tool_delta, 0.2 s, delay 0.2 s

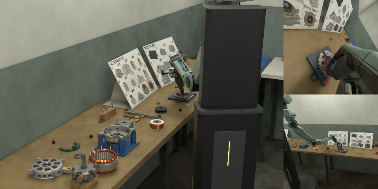R 255 831 2540, 25 97 -1, 12 -2 99, 2, tips 19 41 149, 22 71 150, 9 54 76, -13 51 68. Base. Camera 884, 0 32 95, 100 0 0

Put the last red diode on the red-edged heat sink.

R502501503500501500498t500504499i500496499m500499504r500499504 B500500500
